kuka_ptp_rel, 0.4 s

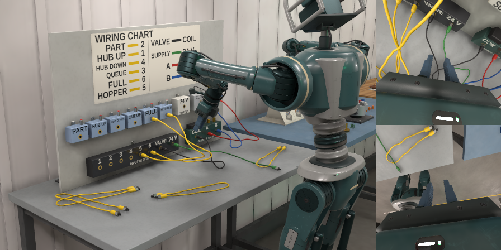R joints 107 75 -96 125 -69 105 -128, 299 -306 277, -26 0 -96, 1 -100 0, 28. L joints 103 28 -116 106 -111 69 -80, 510 120 169, 41 11 -90, 27 -96 1, 28. Torso joints 493. Base. Camera -848 1623 723, 66 -70 -26, -73 -68 -1

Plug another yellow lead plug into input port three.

R: PTP_REL {A1 -0.05, A2 -0.08, A3 -0.04, A4 -0.05, A5 -0.04, A6 -0.05, A7 0.01}
L: PTP_REL {A1 -0.28, A2 -3.26, A3 3.60, A4 9.92, A5 10.77, A6 12.35, A7 37.70}
